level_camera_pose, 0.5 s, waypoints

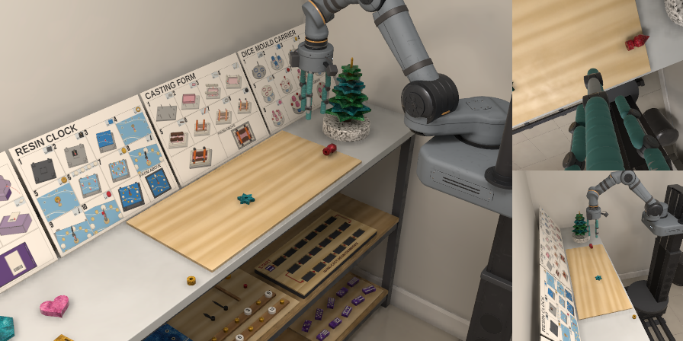R 171 864 1760, -1 100 0, 33 0 94, 53. Base. Camera 1075, 0 52 85, 100 -1 0
R543716690499600500533500594053 B500500500

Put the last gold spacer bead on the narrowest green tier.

R519727648500600500527500596053
